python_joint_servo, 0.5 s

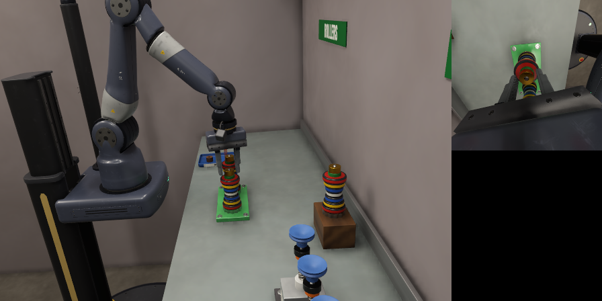R joints 10 23 110 0 47 -111, 397 -57 149, 1 0 -100, -98 -20 -1, 40. Torso joints 520. Base. Camera 443 -1019 580, -5 93 -36, 100 2 -9
arm.servo_j([0.170, 0.397, 1.917, 0.003, 0.821, -1.940])
arm.gripper.move(0.040)
torso.move(0.520)
base.move(0.000, 0.000, 0.000)

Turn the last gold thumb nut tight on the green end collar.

arm.servo_j([0.168, 0.396, 1.922, -0.005, 0.816, -2.370])
